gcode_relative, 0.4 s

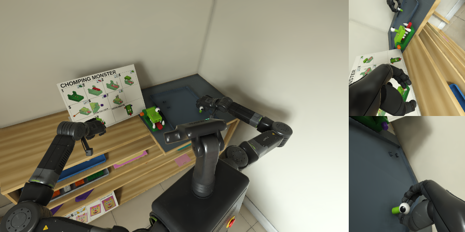R 459 -571 844, 29 -34 -90, 95 20 24, 21, tips 15 29 124, 24 65 125, 6 65 125, -10 40 60, -21 40 54. L 618 82 903, 47 0 -88, 0 100 0, 34, tips 15 -22 124, 23 -71 125, 6 -72 125, -10 -40 66, -22 -39 59. Base. Camera -25 289 1663, 46 -56 -69, -69 -71 12

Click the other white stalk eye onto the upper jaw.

T1 G91 G1 X5.9 Y14.2 Z52.6 A0.0 B0.0 C0.5 S6.2
T1 M100 (thumb) 0.0 1.0 0.1
T1 M100 (ring) 0.1 0.7 -1.5
T1 M100 (little) -0.4 0.8 -1.1
T2 G91 G1 X0.0 Y0.0 Z0.0 A0.0 B0.0 C0.0 S34.6
